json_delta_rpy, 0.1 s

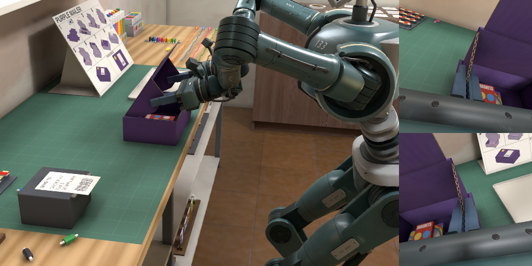R 542 -95 121, 95 -5 -30, -6 -100 -4, 2. L 544 108 123, 95 3 -32, 4 -100 3, 2. Base. Camera 235 1382 615, 13 -90 -41, -99 -16 3

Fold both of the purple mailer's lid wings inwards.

{"right": {"grip": 0.00}, "left": {"position": {"x": 0.4, "y": -0.3, "z": -0.1}, "rotation": {"roll": 0.0, "pitch": 0.1, "yaw": -0.2}, "grip": 0.20}}
